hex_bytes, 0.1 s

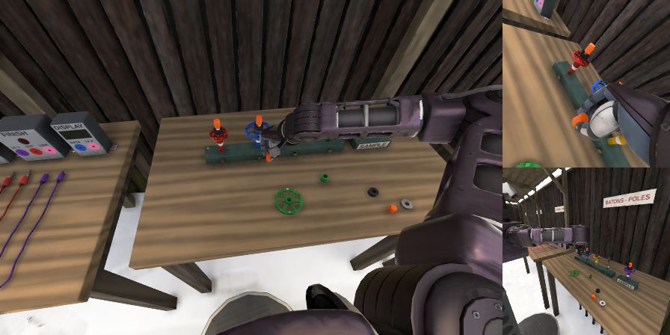R 51 440 394, 0 100 0, -55 0 84, 10, tips 12 26 104, 20 47 106, 5 48 105, -8 35 47, -18 35 43. Base. Camera 563, 0 79 62, 100 0 0

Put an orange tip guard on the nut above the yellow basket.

6FB85A773800800800FFF800800800800800800800800800800800800800800800800800800
